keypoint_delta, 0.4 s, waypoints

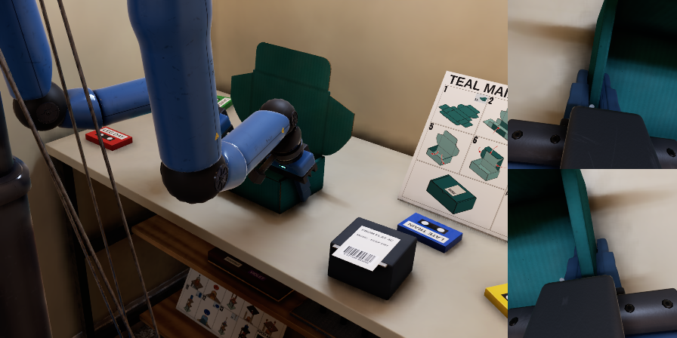R 114 658 1167, 27 91 30, 75 0 -66, 13. L -63 641 1321, 28 90 32, 75 0 -66, 13. Base. Camera 680, 1 46 89, 100 -2 0

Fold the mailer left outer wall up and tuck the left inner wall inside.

R500504500507499497496499507 L503509501489501507508501490 B500500500
